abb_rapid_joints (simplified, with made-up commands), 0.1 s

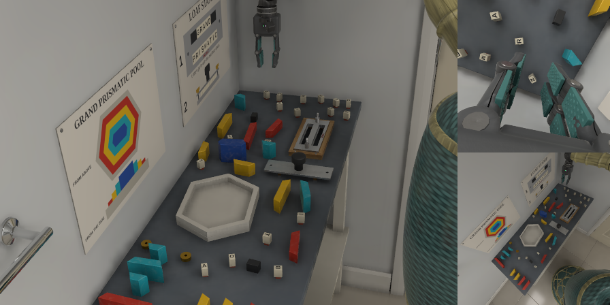R joints 122 30 37 61 -41 -80 70, 923 -362 1014, -8 10 -99, 85 52 -2, 34. Torso joints 560. Base. Camera -260 1017 1791, 60 -60 -52, -73 -68 -5
MoveAbsJ [122.4,30.2,37.0,61.5,-41.1,-80.0,69.9], v10, fine, tool0;
g_MoveTo 34.1;
Set_torso [560.0];
Set_base [0.0,0.0,0.0];

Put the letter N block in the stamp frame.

MoveAbsJ [120.2,28.0,32.7,59.1,-37.5,-73.3,91.1], v300, fine, tool0;
